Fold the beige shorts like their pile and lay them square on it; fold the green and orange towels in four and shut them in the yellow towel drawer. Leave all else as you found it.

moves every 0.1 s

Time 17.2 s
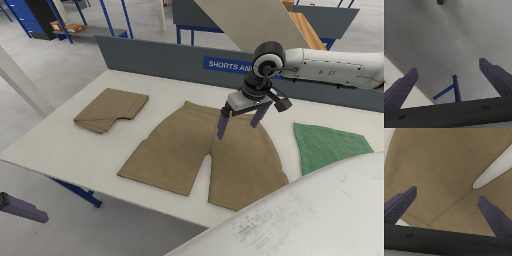C548 R543606345497600509407501462128e615536312 L403606262500600500431499427128e376531192 E474549

R487500517503503501500 L507501511500487500500
R486501518503503501500 L508501512501487500500
R486501519504503501500 L508501513501487500500
R486501519504503501500 L509501513500486500500
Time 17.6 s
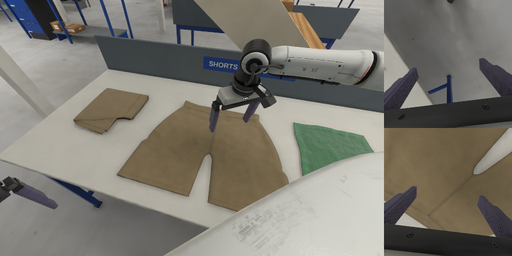C548 R537606353497599514406501467128e610536316 L406606268500600500447500415128e375531199 E474549

R486501520504503501500 L509501514500485500500
R485501521504503501500 L510501514500484500500e500496518
R484502521505503502500 L510501515500483500500e501496520
R484502522505504502500e487499509 L510501516501483500500e502497520
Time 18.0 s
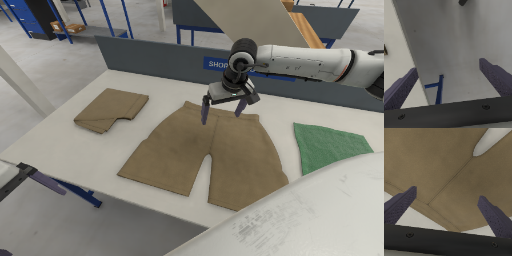C548 R530607362495598520404501472128e604537321 L411607274499600500470499405128e375530208 E474549

R485502523504504502500 L511502516501483500500
R485501524505504502500 L511502517500483499500
R485502523505503501500 L511502517500482499500
R484502523505503501500 L511502517500482500500
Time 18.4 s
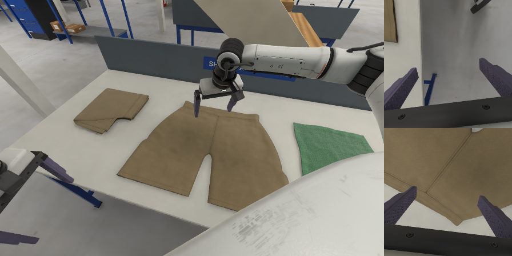C548 R523608372495596526403501477128e597538325 L416607281500600500497500400128e376530217 E474549

R485502523505504502500 L512502517500482500500
R486503523505504502496 L512502518500482500496
R486503523505504501500 L512503518501481500500
R486503523505504501485 L512503518501481500485
